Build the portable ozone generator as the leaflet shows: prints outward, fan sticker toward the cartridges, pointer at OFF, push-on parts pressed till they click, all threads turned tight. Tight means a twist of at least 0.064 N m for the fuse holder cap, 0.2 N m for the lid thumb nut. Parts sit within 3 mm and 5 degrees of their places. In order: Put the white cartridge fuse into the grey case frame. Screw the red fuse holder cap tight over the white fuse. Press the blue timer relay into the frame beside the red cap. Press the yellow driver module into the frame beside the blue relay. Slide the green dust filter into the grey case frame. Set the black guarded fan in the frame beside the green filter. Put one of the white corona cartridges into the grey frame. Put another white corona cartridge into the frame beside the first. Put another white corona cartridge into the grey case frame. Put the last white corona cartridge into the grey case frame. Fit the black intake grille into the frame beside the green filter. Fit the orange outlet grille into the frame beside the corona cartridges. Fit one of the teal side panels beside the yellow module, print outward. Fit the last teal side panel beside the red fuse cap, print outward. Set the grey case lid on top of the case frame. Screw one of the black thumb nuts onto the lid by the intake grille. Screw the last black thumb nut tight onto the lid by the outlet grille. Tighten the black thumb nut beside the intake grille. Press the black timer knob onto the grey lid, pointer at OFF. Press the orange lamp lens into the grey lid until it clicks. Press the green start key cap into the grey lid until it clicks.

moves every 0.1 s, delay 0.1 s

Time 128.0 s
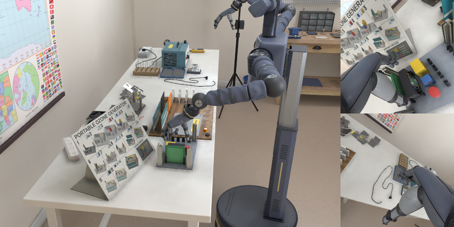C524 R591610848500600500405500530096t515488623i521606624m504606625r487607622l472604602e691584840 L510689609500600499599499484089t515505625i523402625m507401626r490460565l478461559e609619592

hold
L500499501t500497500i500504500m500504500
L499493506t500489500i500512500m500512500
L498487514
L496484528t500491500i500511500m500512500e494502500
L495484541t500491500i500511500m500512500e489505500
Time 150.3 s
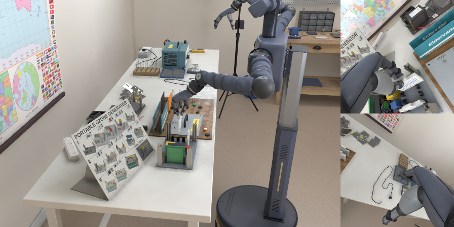C524 R591610848500600500405500530096t515488623i521606624m504606625r487607622l472604602e691584840 L515677649497600500599503485003t515462624i523445626m507445625r490457556l478459551e599621593

L508524475
L503520490
L500512498500501500500t504480492i499510496
hold
hold
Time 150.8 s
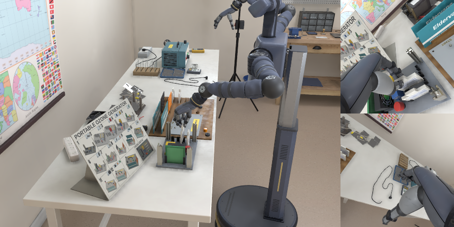C524 R591610848500600500405500530096t515488623i521606624m504606625r487607622l472604602e691584840 L518687640497600500599503484003t515462624i524445626m507444625r490457556l478459551e608620592

hold
hold
hold
L500500500500499500500
L500501500500498499500
